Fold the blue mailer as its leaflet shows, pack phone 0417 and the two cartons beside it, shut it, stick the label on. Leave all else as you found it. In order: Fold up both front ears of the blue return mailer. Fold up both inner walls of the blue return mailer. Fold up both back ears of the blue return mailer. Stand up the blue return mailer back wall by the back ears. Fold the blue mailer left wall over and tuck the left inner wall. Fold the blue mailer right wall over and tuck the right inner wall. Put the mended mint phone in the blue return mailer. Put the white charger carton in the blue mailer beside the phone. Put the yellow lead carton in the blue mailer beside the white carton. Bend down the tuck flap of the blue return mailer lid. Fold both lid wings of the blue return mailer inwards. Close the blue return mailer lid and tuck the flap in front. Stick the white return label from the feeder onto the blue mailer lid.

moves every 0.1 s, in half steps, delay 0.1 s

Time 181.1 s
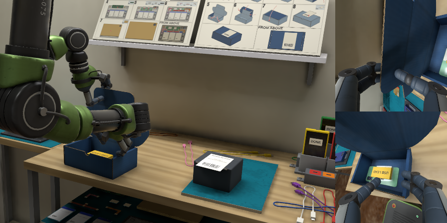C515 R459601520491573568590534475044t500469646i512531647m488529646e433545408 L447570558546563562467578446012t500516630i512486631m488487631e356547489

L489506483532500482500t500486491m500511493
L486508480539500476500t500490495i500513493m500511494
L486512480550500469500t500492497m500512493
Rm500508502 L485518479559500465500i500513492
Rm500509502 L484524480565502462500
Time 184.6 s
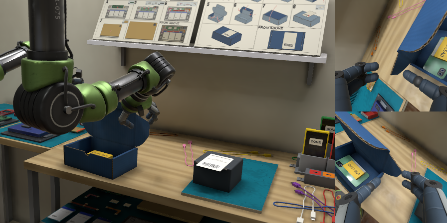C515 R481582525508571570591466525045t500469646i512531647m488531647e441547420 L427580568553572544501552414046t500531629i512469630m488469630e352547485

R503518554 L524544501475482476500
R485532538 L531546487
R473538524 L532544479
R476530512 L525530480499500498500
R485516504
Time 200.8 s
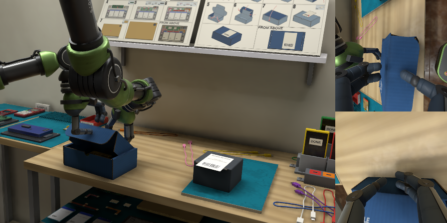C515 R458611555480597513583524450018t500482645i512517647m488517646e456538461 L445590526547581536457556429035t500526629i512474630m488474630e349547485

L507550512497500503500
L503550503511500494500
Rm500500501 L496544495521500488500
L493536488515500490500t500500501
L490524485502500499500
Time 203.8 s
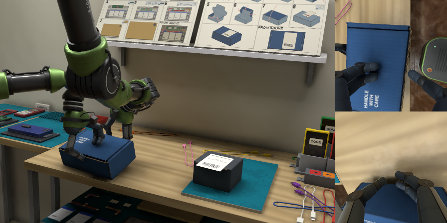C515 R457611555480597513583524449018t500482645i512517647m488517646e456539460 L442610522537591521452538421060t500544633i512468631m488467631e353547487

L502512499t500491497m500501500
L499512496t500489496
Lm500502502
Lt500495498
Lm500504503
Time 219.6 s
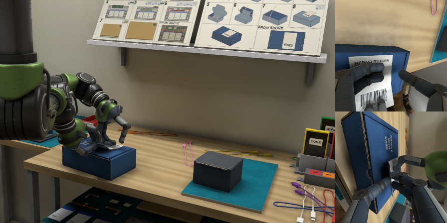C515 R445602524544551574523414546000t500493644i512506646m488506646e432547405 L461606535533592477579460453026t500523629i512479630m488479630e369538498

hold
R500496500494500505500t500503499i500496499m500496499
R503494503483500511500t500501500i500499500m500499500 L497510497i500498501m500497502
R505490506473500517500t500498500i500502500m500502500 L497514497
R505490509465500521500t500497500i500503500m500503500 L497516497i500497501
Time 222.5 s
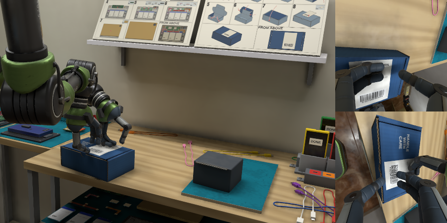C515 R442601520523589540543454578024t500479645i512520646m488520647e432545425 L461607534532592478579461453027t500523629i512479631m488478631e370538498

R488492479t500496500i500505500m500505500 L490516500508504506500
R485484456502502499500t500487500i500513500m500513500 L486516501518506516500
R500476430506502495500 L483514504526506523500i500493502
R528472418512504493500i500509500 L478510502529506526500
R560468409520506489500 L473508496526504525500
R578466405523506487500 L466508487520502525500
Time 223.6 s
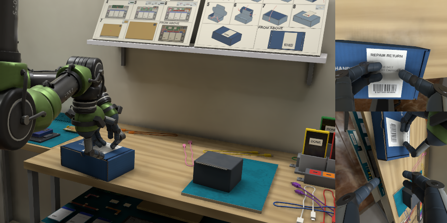C515 R459592493533577554541437566050t500466645i512533646m488533647e426545389 L453609533506600501583495444030t500523629i512474632m488476631e367541490

R531488465508504494500 L464506459503500503500i500502500m500498502
L466506458503500503500
L467506460501498504500i500502499m500499502
L472508466501498504500
L477510475t500501501m500499502
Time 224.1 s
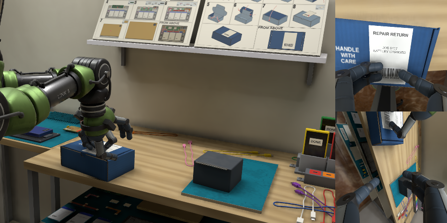C515 R469588483539571559539429559050t500466645i512533646m488533647e420542381 L447609524502600504583500444029t500522629i512476632m488476631e360544484

L483512483
L488512489m500499502
Lt500502502
Lt500503502m500500502
Lm500500501
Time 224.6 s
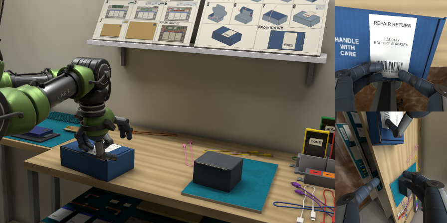C515 R468588483539571559539429559050t500466645i512533646m488533647e420542381 L445609522501600504583501445028t500522628i512478631m488477631e358545482

hold
R499498498 Lm500500501
Lt500503503
hold
Lt500504503
R497498497
Lm500501501
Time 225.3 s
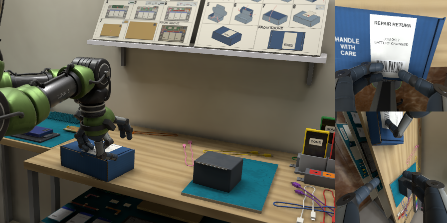C515 R468588483539571559539429559050t500466645i512533646m488533647e420542381 L445609522502600504584501445028t500522629i512478631m488477631e358545482

hold
hold
Rt500496500i500505500m500504500 L491482495t500509504i500496500m500496501
Rt500495500m500505500 L485454497501502502500t500520506i500488503m500485504
Ri500505500 L469430510503502495500t500532515i500480514m500475514
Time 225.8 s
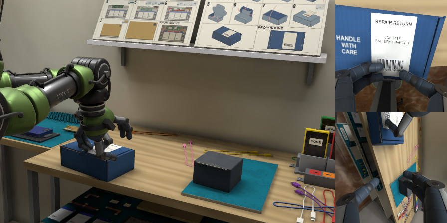C515 R468588483539571559539429559053t500464645i512534646m488534647e420542381 L444608521501600503583501445033t500527631i512476631m488477632e357545481

L451420525503502487500t500517512m500482513
L424424539502502480500t500505508
L407428550503504475500t500495502m500500502
L396432556502504470500
L393434559503504469500m500501500
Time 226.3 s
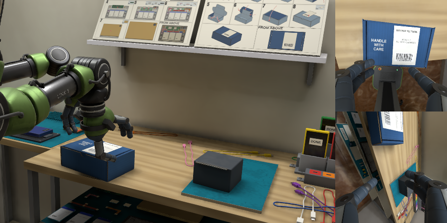C515 R468588483539571559539429559060t500461645i512538646m488537647e420542381 L431592528513599505582492443072t500546644i512457645m488456645e348546477

L393434559503504469500
L401438555504502473500
L428454538503502482500
hold
hold
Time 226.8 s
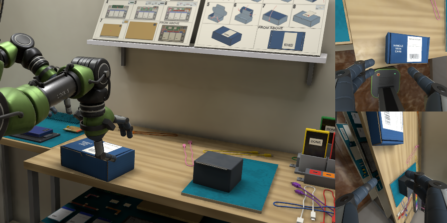C515 R468588483539571559539429559060t500461645i512538646m488537647e420542381 L412580540533594506578477441071t500545644i512457645m488457645e341547471

L497498500500500500500
hold
hold
hold
hold
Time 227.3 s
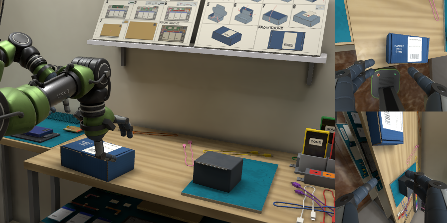C515 R468588483539571559539429559060t500461645i512538646m488537647e420542381 L412579540533594506577477441071t500545644i512457645m488457645e341547471

hold
hold
hold
hold
hold
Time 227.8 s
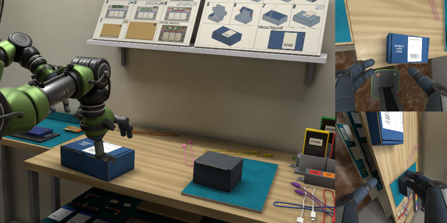C515 R468588483539571559539429559060t500461645i512538646m488537647e420542381 L412579540533594506578477441071t500545644i512457645m488457645e341547471

done
